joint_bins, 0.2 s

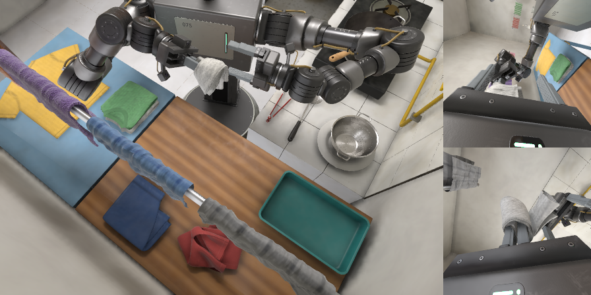R joints 92 12 -37 125 -65 -30 84, 435 94 1211, 39 92 0, -70 30 -65, 4. L joints 137 64 -125 128 23 41 -155, 349 141 1170, -22 -98 -1, 2 1 -100, 90. Torso joints 547. Base. Camera 841 224 1751, -37 -9 -93, -22 98 -1

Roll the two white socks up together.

128 128 128 128 128 128 128 0 136 138 145 135 98 117 136 208 128 128 128 128
